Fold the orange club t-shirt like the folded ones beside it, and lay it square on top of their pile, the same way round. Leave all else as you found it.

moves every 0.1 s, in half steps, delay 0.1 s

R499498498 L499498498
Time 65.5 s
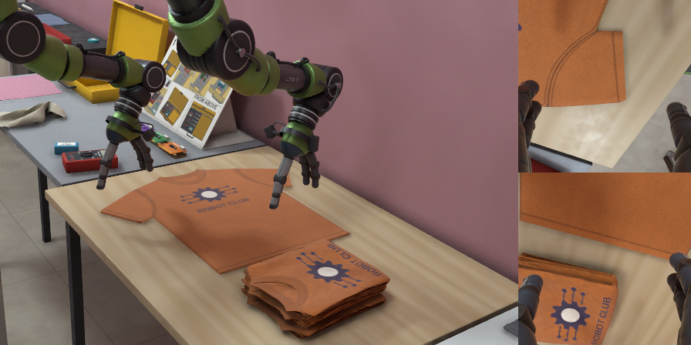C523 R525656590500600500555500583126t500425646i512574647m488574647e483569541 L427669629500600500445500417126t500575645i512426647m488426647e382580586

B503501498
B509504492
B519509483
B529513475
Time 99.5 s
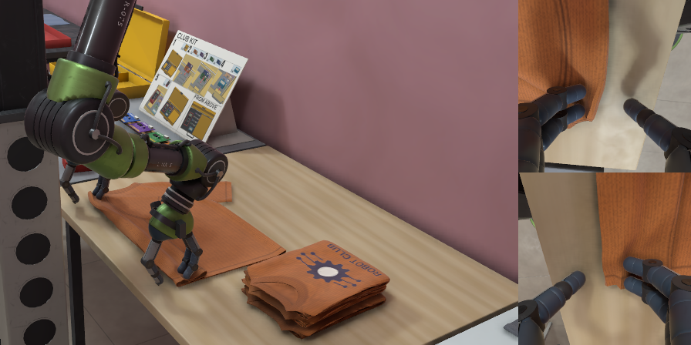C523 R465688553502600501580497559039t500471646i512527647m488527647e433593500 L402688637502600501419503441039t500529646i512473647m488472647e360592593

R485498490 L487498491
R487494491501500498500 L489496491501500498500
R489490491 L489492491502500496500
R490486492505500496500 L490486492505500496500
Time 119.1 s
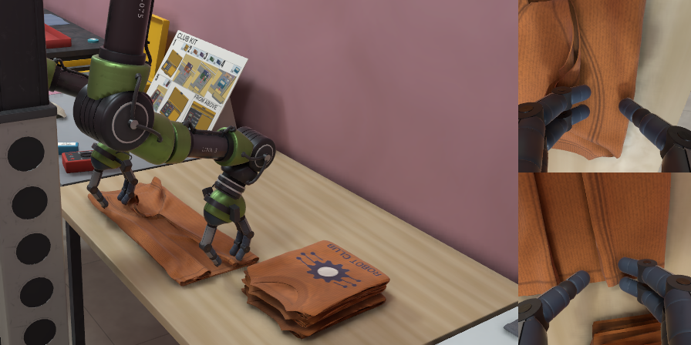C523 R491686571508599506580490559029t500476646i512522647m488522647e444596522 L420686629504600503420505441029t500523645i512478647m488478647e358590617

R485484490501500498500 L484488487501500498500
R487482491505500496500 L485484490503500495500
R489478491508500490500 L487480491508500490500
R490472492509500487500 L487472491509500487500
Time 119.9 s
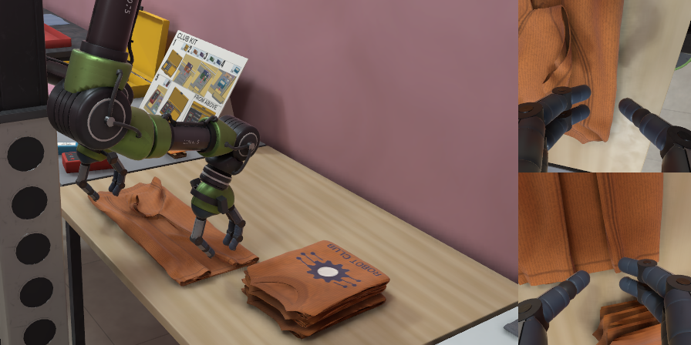C523 R488679568517598512578479558029t500476646i512522647m488522647e437592514 L416679625513599510421516441029t500523645i512478647m488478647e346585620

L496486498503500495500
R500492500
L500498500
hold
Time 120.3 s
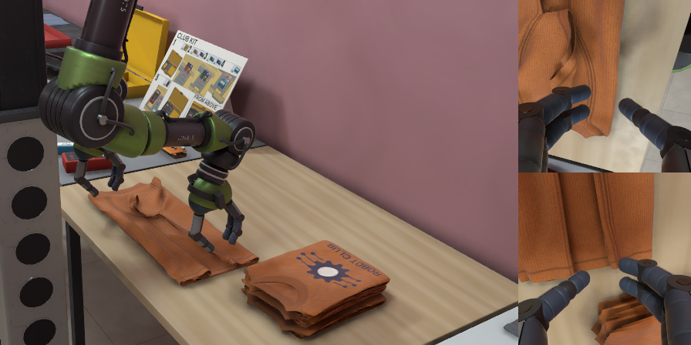C523 R488676568519597514578476558029t500476646i512522647m488522647e435591511 L416676625516598511421519442029t500523645i512478647m488478647e343583623

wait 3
R500502500
hold
R502502501
hold
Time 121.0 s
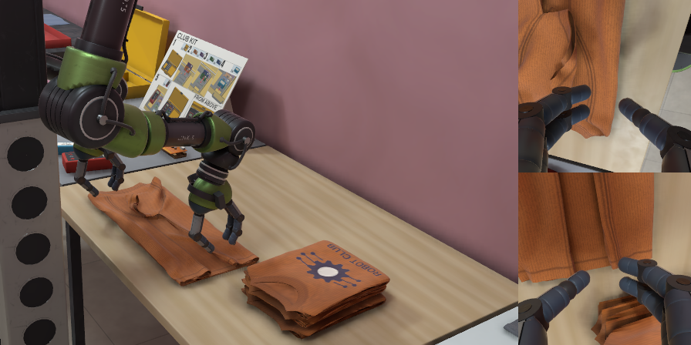C523 R488676568519597514578476558029t500476646i512522647m488522647e435591511 L416676625516598511421520442029t500523645i512478647m488478647e343582623

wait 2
L507500504t500496500i500504500m500504500
L516500509499500502500t500495500i500505500m500505500
L529500518t500495500i500505500m500505500
L541502525498500504500t500495500i500505500m500505500
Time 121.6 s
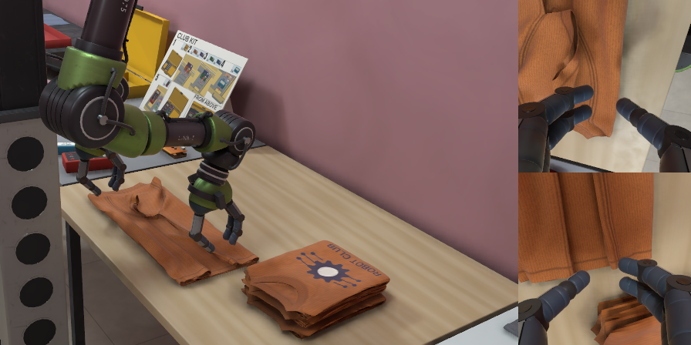C523 R488676568519597514578476558029t500476646i512522647m488522647e435591511 L417676626516598511421519442022t500520645i512481647m488481647e343583622

L552504531498500504500t500495500i500505500m500505500
L555506533497500505500t500495500i500505500m500505500
L557508534t500495500i500505500m500505500
L554510534497500505500t500495500i500505500m500505500
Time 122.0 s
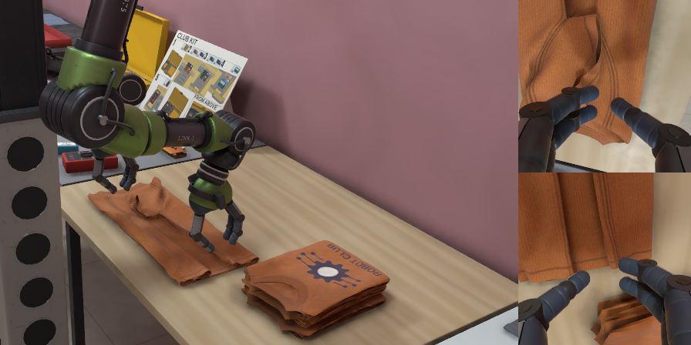C523 R488676568519597514578476558029t500476646i512522647m488522647e435591511 L425677630514599510421517441011t500514646i512486647m488486647e352587617

L556514535496500507500t500495500i500505500m500505500
L556516535495500509500t500495500i500506500m500506500
L554520534492500510500t500495500i500506500m500506500
L549524531491500511500t500497499i500503499m500503499
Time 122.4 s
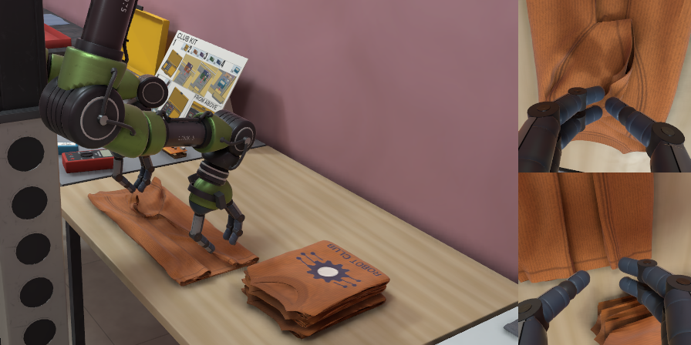C523 R488676568519597514578476558029t500476646i512522647m488522647e435591511 L433679636510599507420512441000t500508646i512492647m488492647e363592617

L537526525491500511500t500487493i500511495m500511495
L524526515493500512500t500477486i500519490m500519490
L510526508494500511500t500471480i500524486m500524486
L502524501495500509500t500478486i500518490m500518490
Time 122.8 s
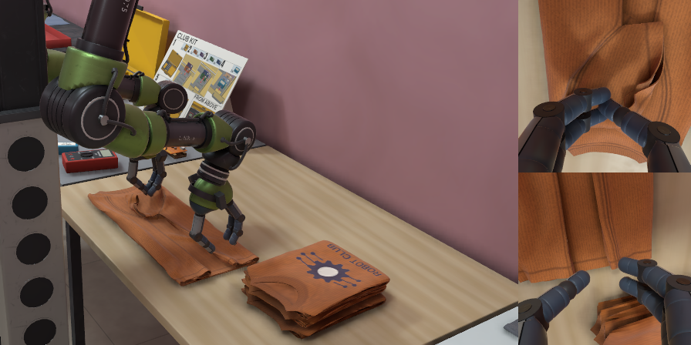C523 R488676568519597514578476558029t500476646i512522647m488522647e435591511 L439683640503600503420504441000t500501642i512498645m488498645e375596620

L496520498494500506500t500487492i500511494m500511494
L495514497t500495497i500505497m500505497
L491508495t500501500i500501500m500501500
L490504492t500506503i500496502m500496502
